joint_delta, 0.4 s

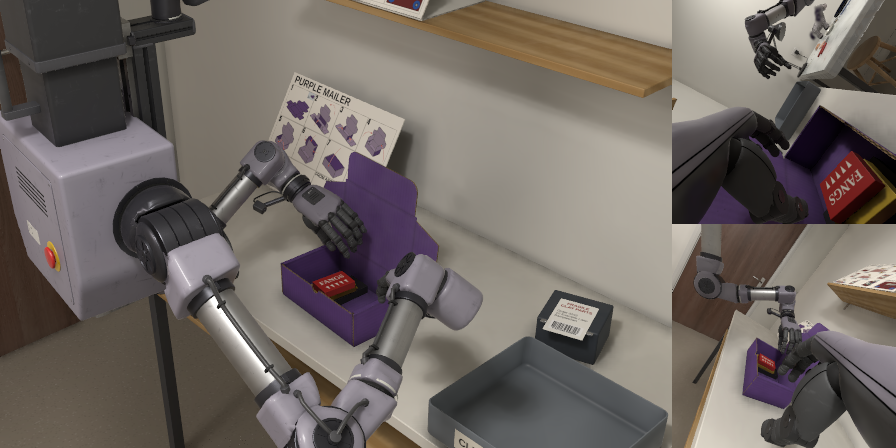R joints 2 56 125 105 -66 -46, 412 -242 954, 10 39 -91, 23 88 41, 57, tips 15 11 124, 24 83 125, 5 83 125, -14 83 122, -36 84 109. L joints 19 -1 107 58 -96 -75, 525 79 889, 35 -37 -86, 9 93 -36, 62, tips 15 -8 125, 24 -85 126, 5 -85 125, -14 -85 122, -36 -85 109. Torso joints 561. Base. Camera -409 -1242 1872, 50 71 -50, 81 -58 -2

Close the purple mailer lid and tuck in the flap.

R499501501500502500501t500499500i500500500m500499500r500500500l500500500 L499500501499500500501t500501500i500500500m500501500r500500500l500500500 B498501500
